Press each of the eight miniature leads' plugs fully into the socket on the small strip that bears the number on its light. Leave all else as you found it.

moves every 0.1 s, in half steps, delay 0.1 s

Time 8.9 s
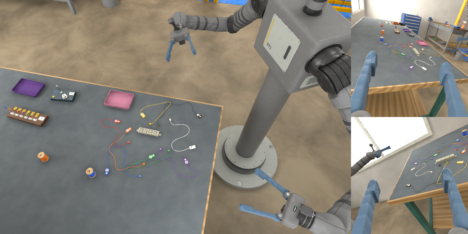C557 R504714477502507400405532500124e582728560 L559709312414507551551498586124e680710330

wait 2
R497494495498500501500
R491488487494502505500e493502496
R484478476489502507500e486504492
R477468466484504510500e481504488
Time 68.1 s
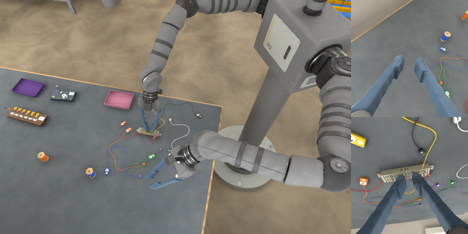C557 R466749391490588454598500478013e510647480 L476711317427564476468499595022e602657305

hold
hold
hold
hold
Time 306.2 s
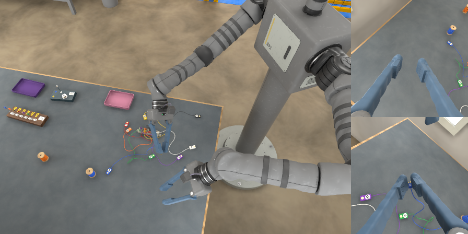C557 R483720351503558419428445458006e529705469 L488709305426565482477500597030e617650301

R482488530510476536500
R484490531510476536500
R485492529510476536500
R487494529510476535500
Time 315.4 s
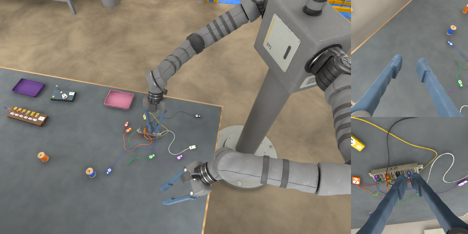C557 R472747389490589457597500477005e521703488 L488709305426565482477500597030e617650301

R501502498
R500504500
R500508500
R500510500
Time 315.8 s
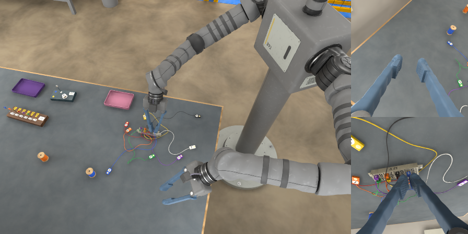C557 R472748389490589456597500477005e522703488 L488709305426565482477500597030e617650301

R500514500
R500518500
R499520502500500500500
R499522502
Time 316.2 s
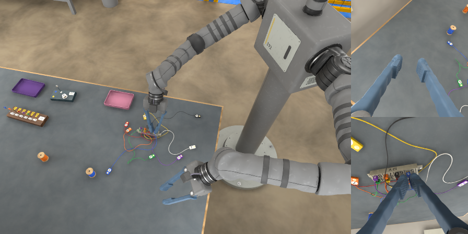C557 R472748389490589456597500477004e522704488 L488709305426565482477500597030e617650301

hold
R499522502
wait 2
R499514502
R498504501
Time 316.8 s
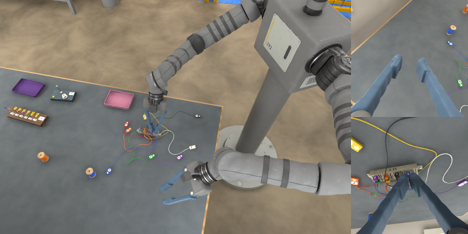C557 R472748389490589456597500477004e522704488 L488709305426565482477500597030e617650301

R498498501
R498492501
hold
R500494500
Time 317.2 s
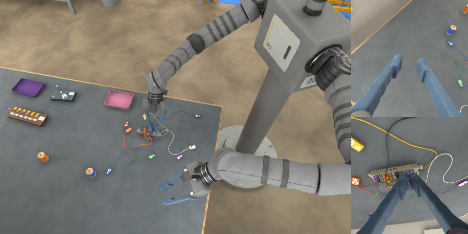C557 R472747389490589456597500477005e521703488 L488709305426565482477500597030e617650301

hold
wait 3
R500502500
R500506500
R500510500
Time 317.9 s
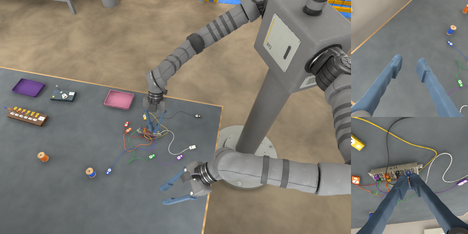C557 R472747389490589456597500477005e521703488 L488709305426565482477500597030e617650301

R500510500
R499512502
R499518502
R499520502
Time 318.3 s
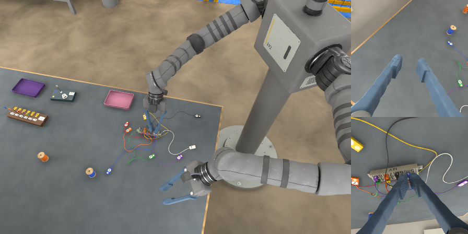C557 R472748389490589456597500477005e522704488 L488709305426565482477500597030e617650301

R501522502
hold
hold
R502518501502500499500
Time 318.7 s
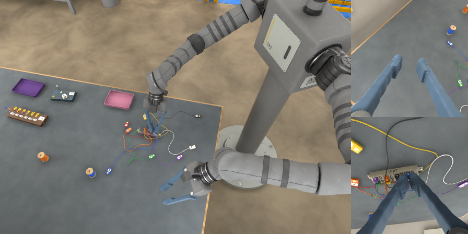C557 R472749389490589456597500477004e522704488 L488709305426565482477500597030e617650301

hold
hold
hold
R499508502502500501507
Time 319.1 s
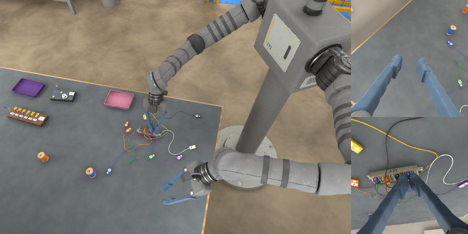C557 R472749389490589456597500477004e522704488 L488709305426565482477501597030e617650301

R498498501
R498492501
R498486499
R500488500
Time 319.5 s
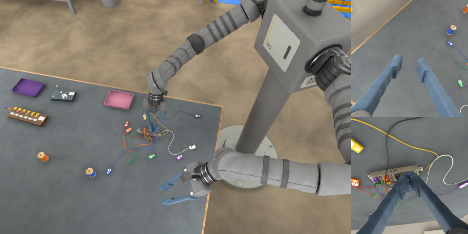C557 R472748389490590457597500477013e521703488 L488709305426565482477500597030e617650301

hold
hold
hold
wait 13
R501482511498500499511
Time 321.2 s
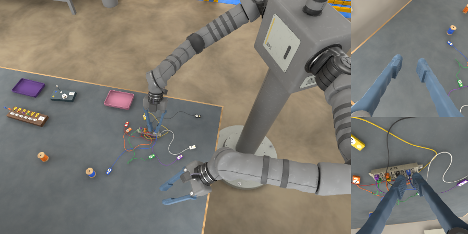C557 R472747389490590457597500477013e521703488 L488709305426565482477500597030e617650301

R503462526496500499500
R495440551492500500500
R487436569487500502500
R481454563482500505500
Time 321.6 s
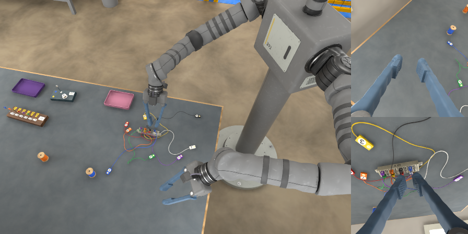C557 R471738397489587453597500477022e520703497 L488709305426565482477500597030e617650301

R479478548478500504500
R484494524482500503500
hold
R498500501
